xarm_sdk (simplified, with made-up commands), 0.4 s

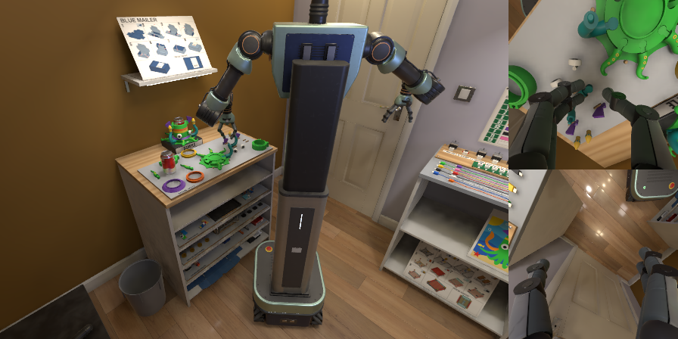R 424 -592 1078, 0 0 -100, 0 100 0, 126, tips 0 -75 146, 12 74 147, -12 74 147. L 367 391 970, 1 -1 -100, -11 99 -1, 25, tips 0 22 146, 12 -21 147, -12 -21 147. Base. Camera -1016 177 1625, 84 3 -54, 5 -100 1
right.set_servo_cartesian([424.1, -591.5, 1077.8, 179.9, -0.1, -180.0])
right.set_gripper_position(850)
right.move_thumb(0.0, -74.9, 145.6)
right.move_index(11.5, 73.6, 146.7)
right.move_middle(-11.5, 73.6, 146.7)
left.set_servo_cartesian([366.9, 390.8, 969.8, -179.6, 0.3, -173.6])
left.set_gripper_position(171)
left.move_thumb(0.0, 21.9, 145.7)
left.move_index(11.5, -20.5, 147.1)
left.move_middle(-11.5, -20.7, 147.3)
base.move(0.0, 0.0, 0.0)

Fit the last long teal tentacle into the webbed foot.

right.set_servo_cartesian([424.5, -591.6, 1077.6, 179.9, -0.1, -180.0])
left.set_servo_cartesian([429.2, 359.1, 988.5, -180.0, -0.1, -194.0])
left.move_thumb(0.0, 21.5, 145.7)
left.move_index(11.5, -20.3, 147.0)
left.move_middle(-11.5, -20.7, 147.2)
